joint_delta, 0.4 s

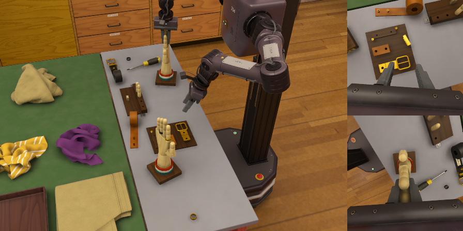R joints 135 42 -126 128 -68 22 101, 379 -171 245, 1 -1 -100, 94 -35 1, 16. L joints 102 73 -119 139 -56 -27 -52, 389 206 145, 41 -14 -90, -33 -95 0, 46. Torso joints 740. Camera 808 1482 1295, -20 -71 -67, -96 27 1

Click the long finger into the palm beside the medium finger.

R493502495501506490499485 L503498502498496505503500 T498
